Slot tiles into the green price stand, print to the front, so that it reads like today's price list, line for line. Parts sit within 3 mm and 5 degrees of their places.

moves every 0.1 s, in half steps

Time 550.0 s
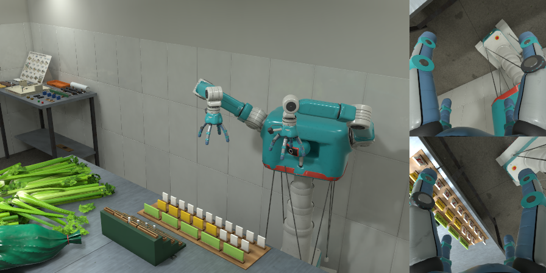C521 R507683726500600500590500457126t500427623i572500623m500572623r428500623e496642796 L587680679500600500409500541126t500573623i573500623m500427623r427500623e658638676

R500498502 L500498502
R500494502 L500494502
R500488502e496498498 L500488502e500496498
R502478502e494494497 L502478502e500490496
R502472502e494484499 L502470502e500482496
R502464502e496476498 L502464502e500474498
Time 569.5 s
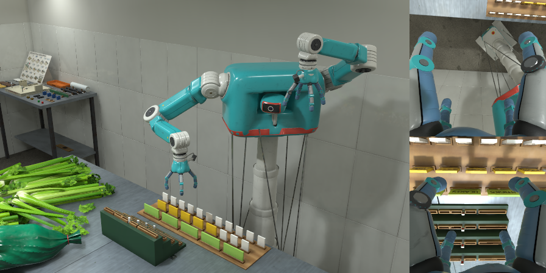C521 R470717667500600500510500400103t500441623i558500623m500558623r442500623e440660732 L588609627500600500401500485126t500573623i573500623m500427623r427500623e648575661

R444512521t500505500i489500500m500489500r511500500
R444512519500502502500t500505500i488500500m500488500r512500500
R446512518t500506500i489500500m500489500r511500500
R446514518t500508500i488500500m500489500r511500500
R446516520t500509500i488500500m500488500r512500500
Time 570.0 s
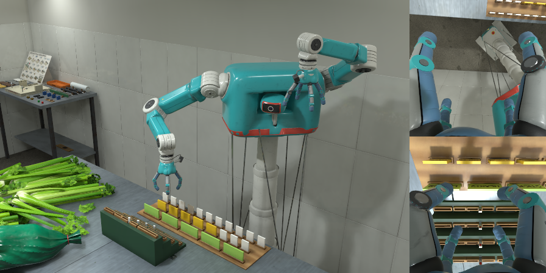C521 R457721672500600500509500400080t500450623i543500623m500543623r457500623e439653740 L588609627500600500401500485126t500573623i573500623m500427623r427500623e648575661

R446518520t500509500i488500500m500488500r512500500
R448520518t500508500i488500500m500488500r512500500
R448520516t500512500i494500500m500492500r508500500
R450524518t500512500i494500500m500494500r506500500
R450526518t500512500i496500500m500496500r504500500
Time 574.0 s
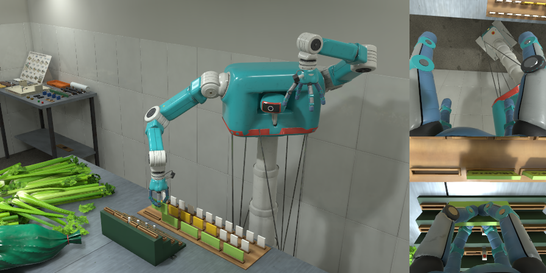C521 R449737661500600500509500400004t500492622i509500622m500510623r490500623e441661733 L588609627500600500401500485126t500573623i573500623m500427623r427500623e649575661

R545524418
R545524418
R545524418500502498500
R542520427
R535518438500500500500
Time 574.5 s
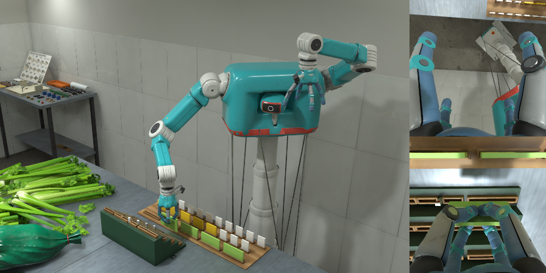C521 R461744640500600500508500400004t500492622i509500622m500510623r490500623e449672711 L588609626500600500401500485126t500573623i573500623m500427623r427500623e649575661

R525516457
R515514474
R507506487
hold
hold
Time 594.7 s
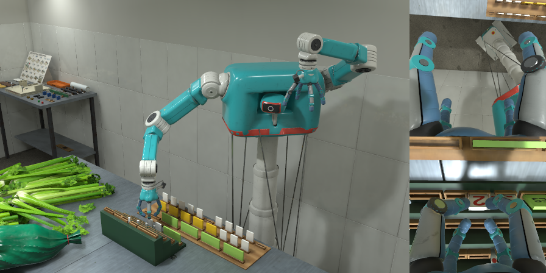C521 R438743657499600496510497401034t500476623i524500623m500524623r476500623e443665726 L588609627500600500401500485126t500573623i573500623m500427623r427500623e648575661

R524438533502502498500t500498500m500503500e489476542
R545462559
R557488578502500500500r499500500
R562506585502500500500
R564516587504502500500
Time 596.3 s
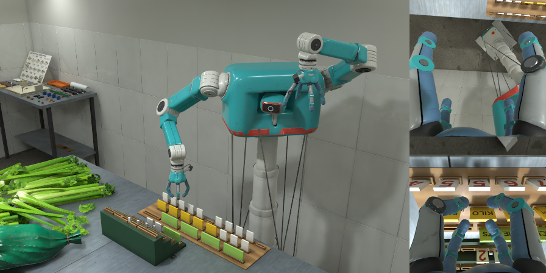C521 R468744696500600500509500400036t500475623i525500623m500525623r475500623e453659760 L588609627500600500401500485126t500573623i573500623m500427623r427500623e648575661

R521550524t500504500i495500500m500495500r505500500
R511540511t500504500i495500500m500495500r506500500
R504532504t500504500i495500500m500495500r505500500
R500524502t500504501i495500500m500495500r506500500
R500512502t500504501i494500500m500495500r506500500
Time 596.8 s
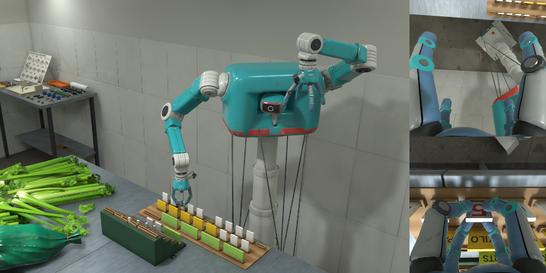C521 R471754699500600500509500400023t500482623i518500623m500518623r482500623e458664760 L588609627500600500401500485126t500573623i573500623m500427623r427500623e648575661

Rt500505500i494500500m500495500r506500500
Rt500506500i494500500m500495500r506500500
Rt500506500i494500500m500495500r506500500
Rt500504500i494500500m500494500
R500496500t500507496i489500494m500489494r512500493
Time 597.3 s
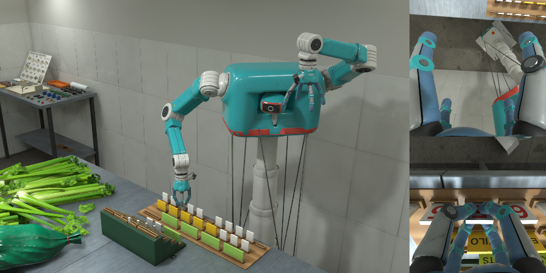C521 R471755699500600500509500400011t500488624i511500625m500512624r489500625e458664760 L588609627500600500401500485126t500573623i573500623m500427623r427500623e648575661

R500482500t500519487i473500479m500473480r529500478
R498464500t500528477i462500461m500463463r539500461
R494446499t500528475i461500458m500462461r539500459
R487434491t500527477
R467432472498500500500i462500459
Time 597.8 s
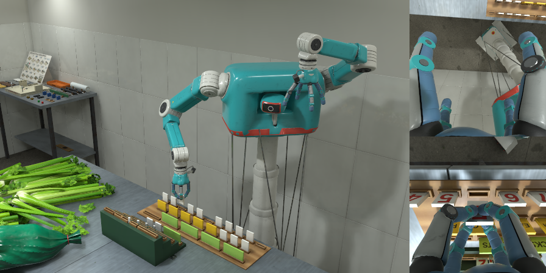C521 R470745698500600500509500400005t500491622i509500623m500510622r491500623e454659761 L588609627500600500401500485126t500573623i573500623m500427623r427500623e648575661

R444442452
R428466438498498500500e461488456
R422486433e468500447
R420498431498500500500
R419504429
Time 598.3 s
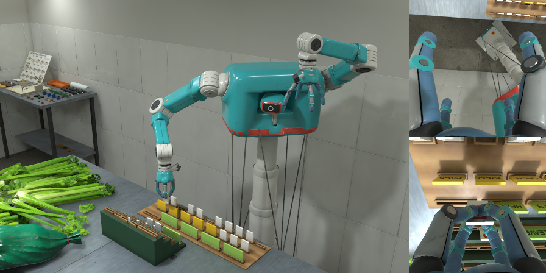C521 R451737682500600498509498400005t500491622i509500623m500510622r491500623e444656750 L588609627500600500401500485126t500573623i573500623m500427623r427500623e649575661

R419508429498500500500
R420510431498500500500
R431516442498500500500
R444526454498500500500
R467534472498500500500
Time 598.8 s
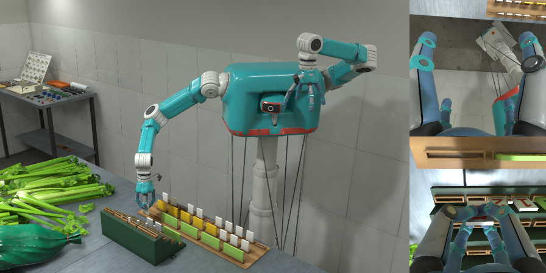C521 R432742665500600497509497400005t500491622i509500623m500510622r491500623e440659733 L588609627500600500401500485126t500573623i573500623m500427623r427500623e649575661

R485534490
R496520498
hold
Rt500526479m500462461
hold
R500500502498500500500
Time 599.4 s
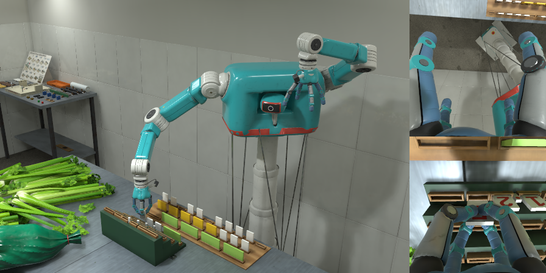C521 R430747664500600497509497400005t500491622i509500623m500510622r491500623e441662729 L588609627500600500401500485126t500573623i573500623m500427623r427500623e648575661

R500508502494498501500
R500518502490496501500
R500520502
R500518502
R500518498
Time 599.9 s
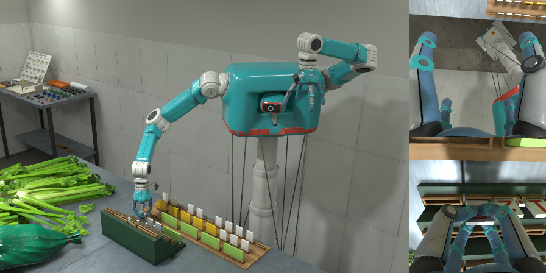C521 R430751664500600492511492401005t500491622i509500623m500510622r491500623e443664730 L588609627500600500401500485126t500573623i573500623m500427623r427500623e648575661

R500518500
R500510500
hold
hold
Rt500514491i476501482m500477483r524501483
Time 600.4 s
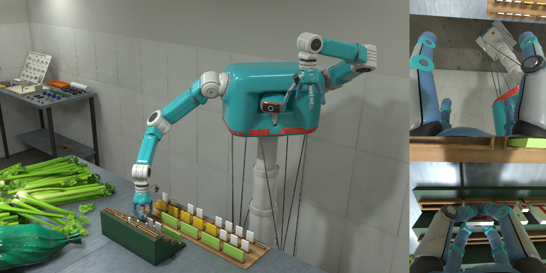C521 R430754664500600492511492401005t500491622i509500623m500510622r491500623e444665729 L588609627500600500401500485126t500573623i573500623m500427623r427500623e648575661

Rt500501500i499500500m500499500r501500500
Rt500499500i501500500m500501500r499500500
Rt500498500i503500500m500503500r498500500
Rt500497499i503500499m500503499r497500499
hold
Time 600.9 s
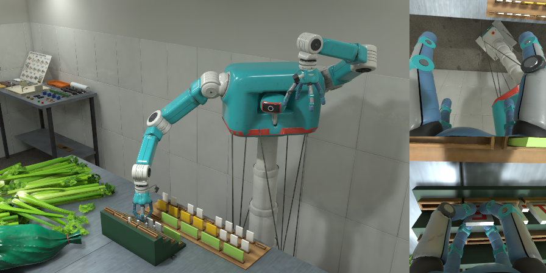C521 R430754664500600492511492401013t500487622i513500623m500513623r487500623e444665729 L588609627500600500401500485126t500573623i573500623m500427623r427500623e648575661

Ri502500500
hold
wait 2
R500476502t500490501i510500500m500509500r490500500
R500452502t500488501i512500500m500511500r488500500
R502432500m500510501
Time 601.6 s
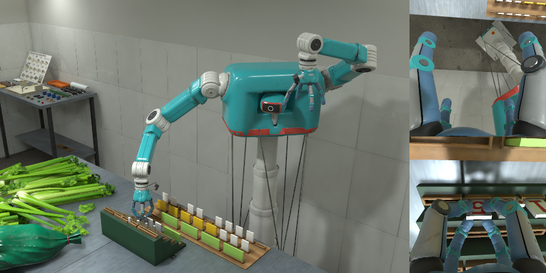C521 R430749664500600492511492401027t500479622i520500623m500520622r480500623e443663731 L588609627500600500401500485126t500573623i573500623m500427623r427500623e648575661

R510424499502502500500
R538436496504502500500
R568456492506500499500
R589482490506500499500
R601502486504502500500
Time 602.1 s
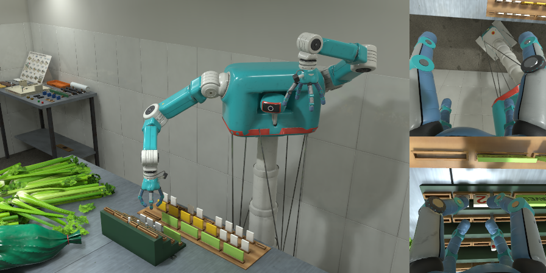C521 R443736662500600495510495401037t500475623i526500623m500525623r475500623e440659733 L588609627500600500401500485126t500573623i573500623m500427623r427500623e648575661

R605512488504502500500
R603512488e532548478
R603512488504500498500e537550476
R603510488504500498500
R595508489504502500500
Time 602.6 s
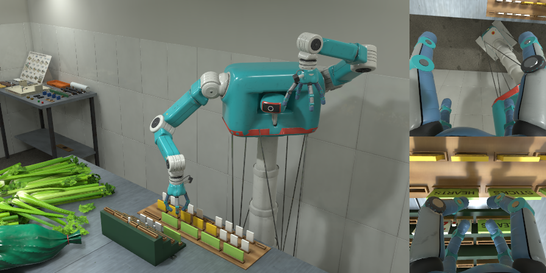C521 R468739658500600498509498400037t500475623i526500623m500525623r474500623e449671726 L588609627500600500401500485126t500573623i573500623m500427623r427500623e648575661

R583510490504502500500
R568508492
R550504494
R528500497
hold
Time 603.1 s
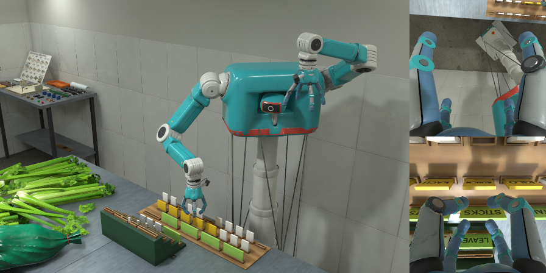C521 R486742656500600500508500400037t500475623i526500623m500525623r474500623e456678721 L588609627500600500401500485126t500573623i573500623m500427623r427500623e648575661

hold
hold
R510524517t500504500i496500500m500495500r504500500
R522550530
R519554526i496500500m500495499r504500500
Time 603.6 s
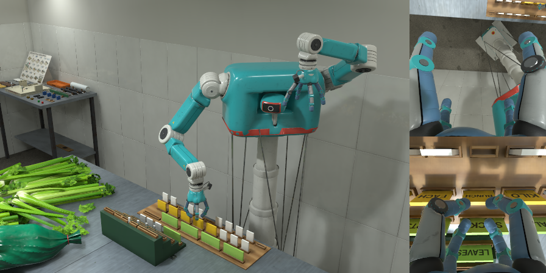C521 R489747659500600500509500400032t500477623i523500623m500523623r477500623e458680723 L588609626500600500401500485126t500573623i573500623m500427623r427500623e648575661

R510542513500498500500t500504500i495500500m500494499r504500500
R504530504m500495500r504500500
R500522500t500504500i495500500r504500500
R500512500t500504500i495500500m500496500r504500500
Rt500504500i495500500m500495500r504500500
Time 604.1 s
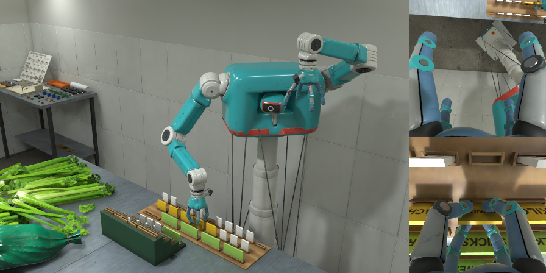C521 R490756660500600500510500400020t500483623i517500623m500516623r482500623e461681723 L588609626500600500401500485126t500573623i573500623m500427623r427500623e648575661

Rt500504500i495500500m500495500r504500500
Rt500504500i495500500m500495500r505500500
Rt500504500i495500500m500495500r505500500
R500496502t500504500i495500500m500499500r505500500
R500482502t500499500i500500499r505500500
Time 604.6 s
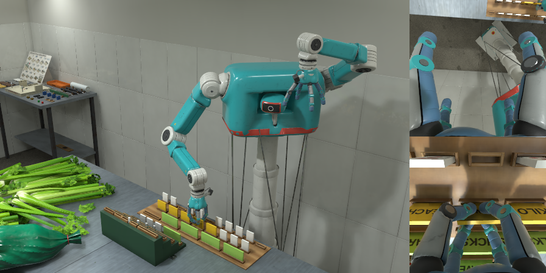C521 R490755660500600500510500400010t500488623i512500624m500512624r488500624e461682723 L588609627500600500401500485126t500573623i573500623m500427623r427500623e648575661

R498466502t500506497i489500494m500488494r510500495
R496448502t500518488i472500480m500471479r526500481
R492434503t500528478i462500464m500461463r536500464
R477424507498500500500t500528476i461500460m500461460r537500462
R453426509t500527477r536500463
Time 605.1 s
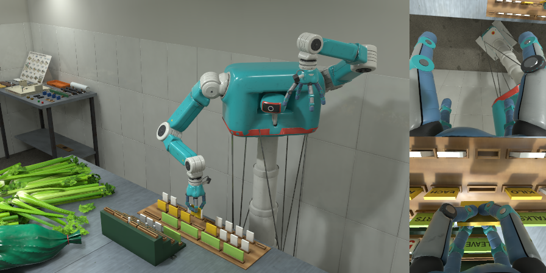C521 R487739661500600499509499400005t500491621i510500622m500509622r491500622e456677725 L588609626500600500401500485126t500573623i573500623m500427623r427500623e648575661

R429450514498500500500t500526478m500461460
R411478516
R401492517t500526479
R401494517498500500500
R401496517
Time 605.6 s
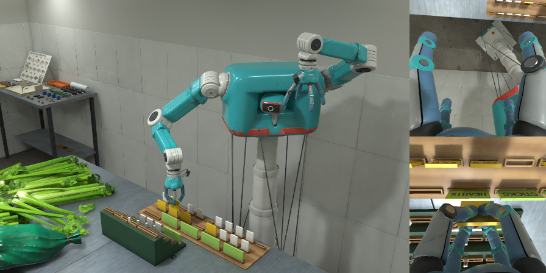C521 R462735666500600498509498400004t500491621i510500622m500509622r491500622e445665734 L588609627500600500401500485126t500573623i573500623m500427623r427500623e648575661

R401496517498500500500
R401496517
R401496515498500500500e486470520
R401496515
R403498517498500500500
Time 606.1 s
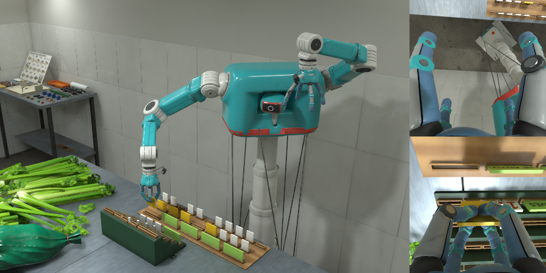C521 R438734669501600497509497400005t500491621i510500622m500509622r491500622e439655739 L588609627500600500401500485126t500573623i573500623m500427623r427500623e648575661

R403502517498500502500
R409510517498500502500
R437532513
R466554506498500500500
R488554503
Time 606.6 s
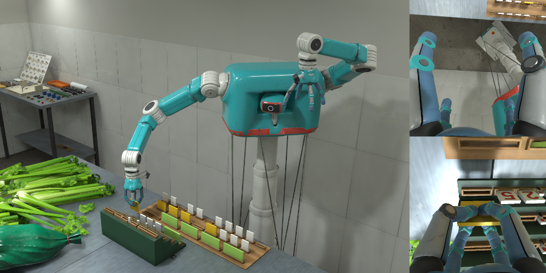C521 R419743673501600495509495401005t500491621i510500622m500509622r491500622e439655737 L588609627500600500401500485126t500573623i573500623m500427623r427500623e649575661

R498540502
R500520502
hold
hold
hold
R502510502496498500500
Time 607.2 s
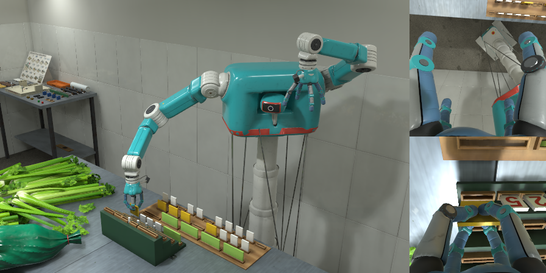C521 R419747673500600495510495401005t500491621i510500622m500509622r491500622e440658735 L588609627500600500401500485126t500573623i573500623m500427623r427500623e648575661

R502520500494498499500
R502522500
R500518500m501461459r536501463
R500518500i461501460m501461459r536501463
R500516502i461501460m501461459r536501463
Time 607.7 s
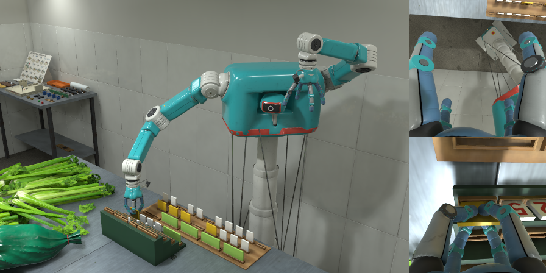C521 R419753673501600493511493401004t500491621i510500622m500509622r491500622e442662734 L588609627500600500401500485126t500573623i573500623m500427623r427500623e648575661

R500510502t501525480i461501460m501461459r536501463
Rt501525480i461501460m501461459r536501463
Rt501525480i461501460m501461459r536501463
Rt501525480i461501460m501461459r536501463
Rt501520486i467501472m501467472r530501474
Rt500507496i487500493m501487493r512500493
Rt500499500i501500500m500501500r499500500
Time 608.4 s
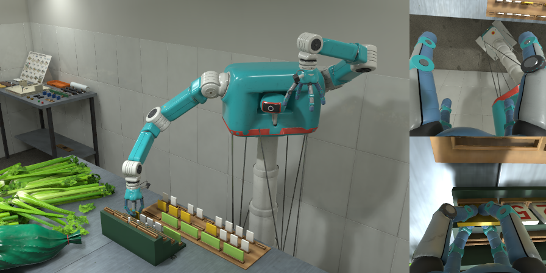C521 R419754673501600493511493401005t500491621i510500622m500509623r491500622e443662733 L588609627500600500401500485126t500573623i573500623m500427623r427500623e648575661

Rt500498500i502500500m500502500r498500500
Rt500498500i503500500m500502500r498500500
hold
hold
Rt500500499m500500499r500500499
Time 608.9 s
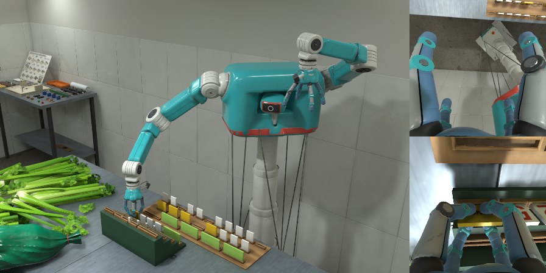C521 R419754673501600493510493401012t500487622i513500623m500512623r488500622e443663733 L588609627500600500401500485126t500573623i573500623m500427623r427500623e648575661

hold
R500498500
hold
R500496500t500498500i503500500m500503500r497500500
R500480500t500487501i512500500m500514500r486500501
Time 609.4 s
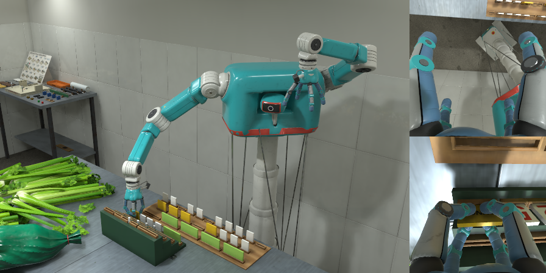C521 R419754673501600493510493401013t500486621i514500623m500513622r487500622e443663733 L588609627500600500401500485126t500573623i573500623m500427623r427500623e648575661

R500458500t500485501r486500501
R500438500t500491501r490500501
R504426500502500500500t500498501m500504500
R525432489m500501501
R551448474504500500500
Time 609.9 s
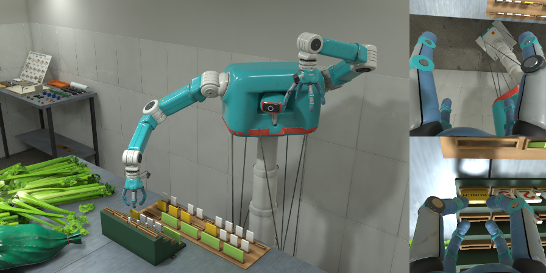C521 R421739672501600494510494401038t500474623i525500623m500526623r474500623e439654738 L588609627500600500401500485126t500573623i573500623m500427623r427500623e648575661

R572472461
R586496456504500500500
R591508453
R591510453502502500500
R589510455502502500500
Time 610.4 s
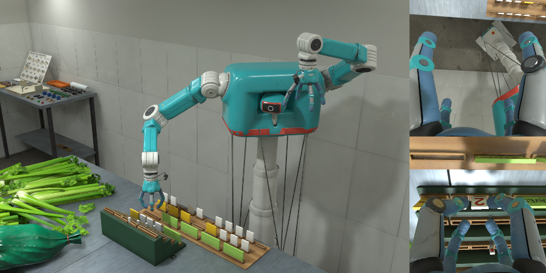C521 R443738660500600496510496401037t500475623i525500623m500526623r474500623e440660730 L588609627500600500401500485126t500573623i573500623m500427623r427500623e648575661

R589508455504502500500
R591508455
R591508453504500500500
R584508458e538544447
R574506463502500500500
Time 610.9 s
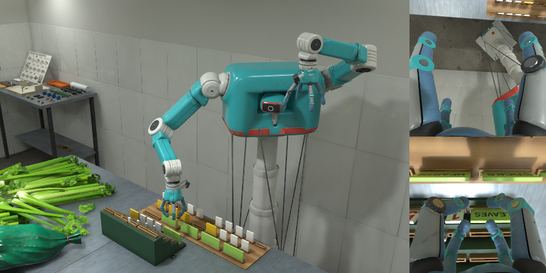C521 R467741648500600499509499400037t500475623i525500623m500526623r474500623e448672716 L588609627500600500401500485126t500573623i573500623m500427623r427500623e649575661

R561506471
R546504477
R527502487
hold
hold
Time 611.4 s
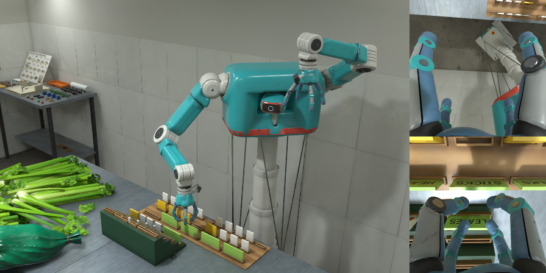C521 R477742642500600500509500400037t500475623i525500623m500526623r474500623e454676710 L588609626500600500401500485126t500573623i573500623m500427623r427500623e648575661

hold
R512522515t500504500i496500500m500495500r504500500
R523546528
R521552524t500504500i496500500m500494499r504500500
R510542513t500504500i496500500m500494499r504500500
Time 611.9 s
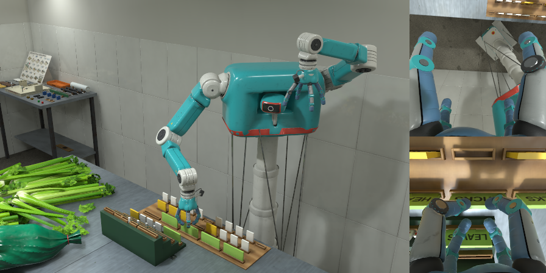C521 R480750646500600500509500400029t500478623i522500623m500521623r478500623e457679712 L588609627500600500401500485126t500573623i573500623m500427623r427500623e648575661

R505532506t500504500i496500500m500495500r504500500
R502522502t500504500i496500500m500496500r504500500
R500510500t500504500i495500500m500496500r504500500
R500502500t500504500i495500500m500495500r504500500
Rt500504500i495500500m500495500r505500500
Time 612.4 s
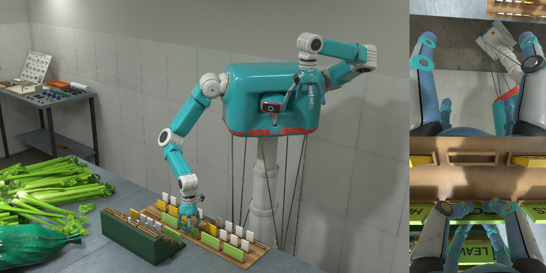C521 R481756646500600500509500400017t500485623i516500623m500515623r483500623e459680712 L588609627500600500401500485126t500573623i573500623m500427623r427500623e648575661

Rt500504500i495500500m500495500r505500500
Rt500504500i495500500m500495500r505500500
R498494502t500504500i495500500m500499500r505500500
R498482502t500499500i500500499r505500500
R498466500t500507496i489500494m500488493r510500494
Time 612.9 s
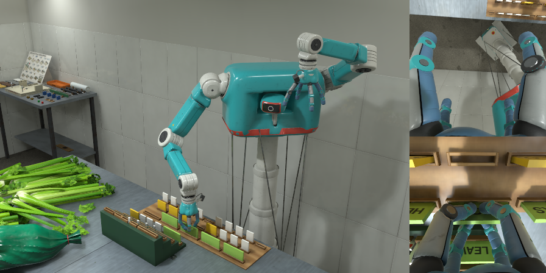C521 R481754647500600500509500400011t500488624i512500624m500512624r488500624e458680712 L588609627500600500401500485126t500573623i573500623m500427623r427500623e648575661

R494446497t500519487i473500480m500471479r526500480
R485434490498500500500t500528478i462500465m500461464r536500465
R463434472496498500500t500529476i461500461m500461461r537500463
R442440454496498498500
R431450442m500461460
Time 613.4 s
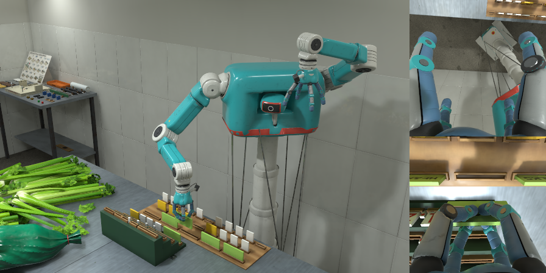C521 R475741642500600498510498400005t500491621i510500622m500509622r491500622e451674710 L588609627500600500401500485126t500573623i573500623m500427623r427500623e648575661

R427464440498500500500
R431480444496500500500
R440494453496500498500
R460510468
R478522486
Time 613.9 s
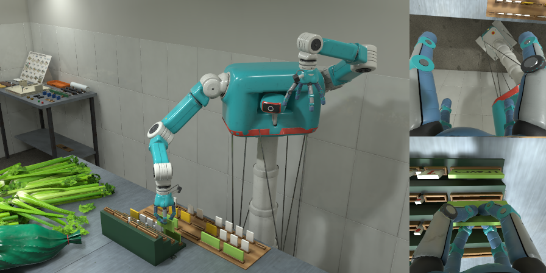C521 R457736627501600495510495401004t500491621i510500622m500509622r491500622e448670700 L588609627500600500401500485126t500573623i573500623m500427623r427500623e648575661

R494518497
hold
hold
hold
R502508500500502502500
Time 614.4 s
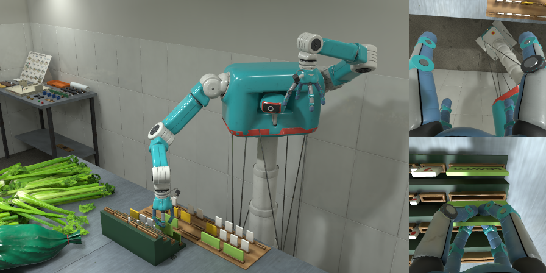C521 R456739626501600495510495401004t500491621i510500622m500509622r491500622e449670699 L588609627500600500401500485126t500573623i573500623m500427623r427500623e648575661

R504520496502502504500
R504520496
R502516500
R500516502
R498518502
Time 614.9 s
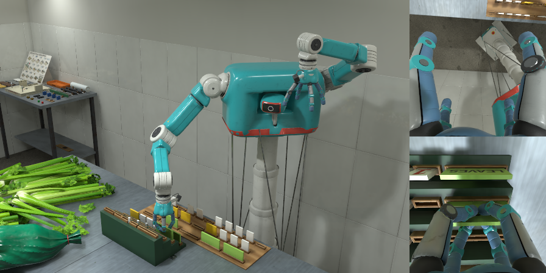C521 R456744626499600496509496400004t500491621i510500622m500509622r491500622e452672697 L588609627500600500401500485126t500573623i573500623m500427623r427500623e648575661

R500512502t500527478m501461460
R500502502500502500500
hold
hold
Rt500515491i476500484m501476484r522500485
Rt500499500i499500500m500499500r501500500
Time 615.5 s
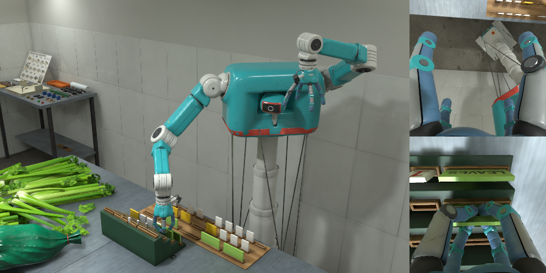C521 R456746626499600496509496400005t500491622i510500622m500509622r491500622e452672697 L588609627500600500401500485126t500573623i573500623m500427623r427500623e648575661

Rt500499500i501500500m500501500r499500500
Rt500498500i503500500m500503500r497500500
Rt500499499
hold
hold
Rm500500499r500500499
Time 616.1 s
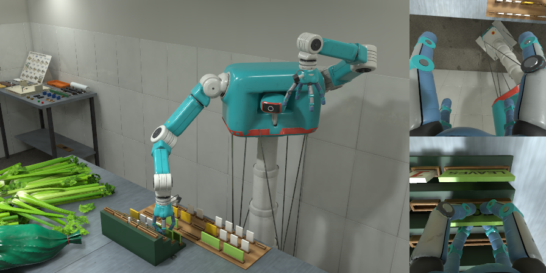C521 R456746626499600496508497400012t500487622i513500623m500513623r487500622e452673697 L588609627500600500401500485126t500573623i573500623m500427623r427500623e648575661

hold
hold
R500476500t500492500i507500500m500509500r492500500
R500452500t500485501i512500500m500515500r486500500
R502430502t500487501m500512500r487500501
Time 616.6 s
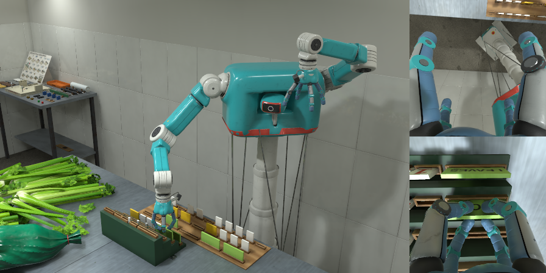C521 R456741625499600496508496400025t500480622i518500622m500519622r481500622e451671698 L588609626500600500401500485126t500573623i573500623m500427623r427500623e648575661

R508424501t500494501m500507501r493500501
R538438496502500500500m500502501
R568462492
R591490489502498500500
R599508487
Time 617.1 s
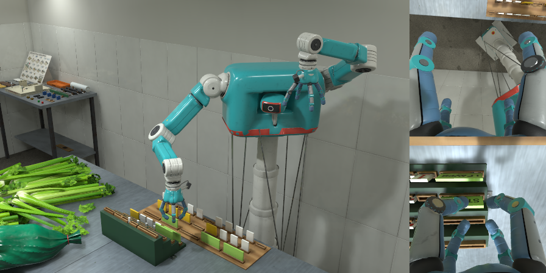C521 R469729624499600497509497400038t500474623i525500623m500526623r474500623e451671695 L588609627500600500401500485126t500573623i573500623m500427623r427500623e648575661

R601518486502500498500
R601520488
R601518488502500500500
R603518486
R603518486502500500500
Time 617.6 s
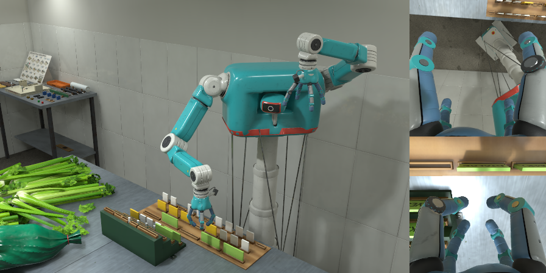C521 R494734620499600498509499400038t500474623i525500623m500526623r474500623e466678685 L588609627500600500401500485126t500573623i573500623m500427623r427500623e648575661

R603518488
R601518488
R599518489500500498500
R593516489502500498500
R583512488
